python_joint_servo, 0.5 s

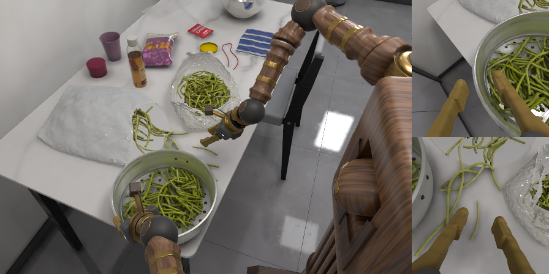R joints 98 55 41 117 -156 -55 -68, 479 -333 78, 59 -16 -79, -27 -96 0, 40. L joints 88 22 64 84 43 25 60, 619 14 133, 58 -46 -67, -63 -78 -2, 40. Torso joints 419. Camera 352 381 880, 13 -66 -74, -98 -19 0
right.servo_j([1.715, 0.966, 0.716, 2.045, -2.730, -0.969, -1.180])
right.gripper.move(0.040)
left.servo_j([1.539, 0.377, 1.119, 1.465, 0.753, 0.441, 1.047])
left.gripper.move(0.040)
torso.move(0.419)

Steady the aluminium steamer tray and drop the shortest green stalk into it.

right.servo_j([1.649, 0.925, 0.734, 1.973, -2.744, -0.961, -1.133])
left.servo_j([1.431, 0.347, 1.226, 1.407, 0.644, 0.551, 1.142])
torso.move(0.416)
